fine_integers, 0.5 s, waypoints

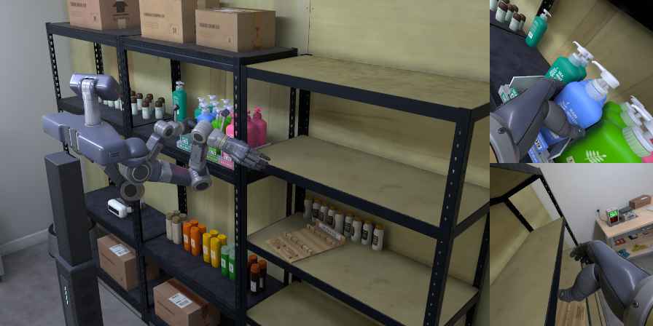R 425 -550 485, 83 -28 -48, -32 -95 0, 77, tips 15 0 124, 21 93 125, 4 92 126, -13 93 122, -27 93 108. L 586 -10 446, 86 -47 -22, -48 -88 0, 80, tips 14 1 124, 20 -94 125, 3 -95 125, -14 -96 121, -28 -94 108. Base. Camera -784 -1785 1139, 63 69 -37, 74 -67 0
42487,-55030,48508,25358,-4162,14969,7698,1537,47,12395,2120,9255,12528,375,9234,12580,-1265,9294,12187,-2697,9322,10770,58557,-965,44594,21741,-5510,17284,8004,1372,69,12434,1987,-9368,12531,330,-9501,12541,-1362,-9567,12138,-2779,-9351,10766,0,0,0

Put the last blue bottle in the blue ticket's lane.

42441,-55023,48527,25369,-4140,15094,7727,1562,34,12409,2118,9314,12525,380,9322,12578,-1263,9345,12182,-2724,9466,10753,58422,-986,44261,21803,-5624,17323,6509,1870,-4526,11839,1982,-6983,12542,422,-8433,12461,-1289,-8773,12214,-2786,-9356,10795,-19,-16,-4
